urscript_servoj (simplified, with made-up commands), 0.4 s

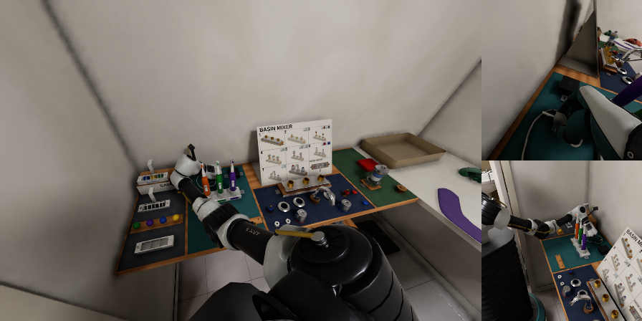R joints 45 2 45 -41 -90 128, 590 -387 22, 33 -20 -92, -52 -86 0, 14, tips 15 26 124, 16 66 126, 6 43 74, -10 40 66, -22 39 60. Torso joints 376. Base. Head -44 39. Camera 64 -63 636, 55 -54 -64, -69 -72 1
servoj([0.7783, 0.0391, 0.7830, -0.7126, -1.5787, 2.2305])
rq_move(219)
set_thumb([0.015, 0.026, 0.124])
set_index([0.016, 0.066, 0.126])
set_middle([0.006, 0.043, 0.074])
set_ring([-0.010, 0.040, 0.066])
set_little([-0.022, 0.039, 0.060])
set_torso([0.376])
set_base([0.000, 0.000, 0.0000])
set_head([-0.7675, 0.6801])

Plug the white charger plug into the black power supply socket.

servoj([0.7762, 0.0387, 0.7735, -0.7124, -1.5694, 2.2383])
rq_move(255)
set_thumb([0.015, 0.033, 0.123])
set_index([0.016, 0.056, 0.123])
set_ring([-0.010, 0.040, 0.065])
set_little([-0.021, 0.039, 0.059])
set_head([-0.7645, 0.6796])
